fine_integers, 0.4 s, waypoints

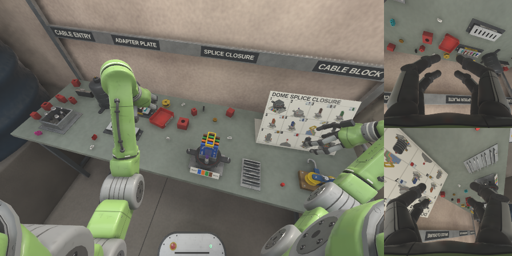R 464 -498 1066, 40 32 -86, -66 75 -3, 84, tips 19 -50 147, 18 51 147, -18 50 147, -18 -49 147. L 584 187 1133, 50 0 -87, 0 100 0, 29, tips 18 23 147, 18 -22 146, -18 -22 146, -18 22 146. Base. Head 0 52. Camera 109 -2 1599, 61 0 -79, 0 -100 0
46391,-49766,106638,-9349,24429,2227,8444,1863,-4994,14660,1842,5051,14673,-1842,4984,14678,-1842,-4937,14690,58390,18711,113270,-10,26204,51,2880,1842,2261,14675,1842,-2218,14641,-1842,-2179,14648,-1842,2168,14646,0,0,0,-5,9086

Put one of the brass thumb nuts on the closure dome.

42795,-59106,104795,-3724,25475,166,8427,1863,-5023,14666,1842,5098,14667,-1842,4940,14699,-1842,-4958,14691,58373,18711,113282,-18,26211,49,2869,1842,2269,14673,1842,-2269,14708,-1842,-2210,14657,-1842,2199,14655,4,4,-2,2,9086
